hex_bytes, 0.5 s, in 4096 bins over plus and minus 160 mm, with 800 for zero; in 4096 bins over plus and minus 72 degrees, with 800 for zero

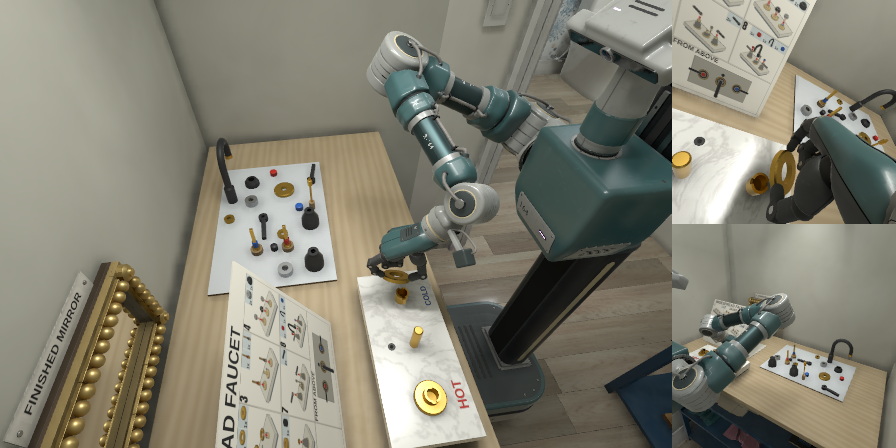R 111 600 397, 0 100 -8, -99 1 13, 30, tips 16 17 110, 15 78 111, 6 45 63, -10 43 56, -22 42 51. Base. Camera 717, -2 74 68, 100 2 0

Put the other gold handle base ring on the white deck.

88279387C8145E3807D84800800800800800800800800800800800800800800800800800800
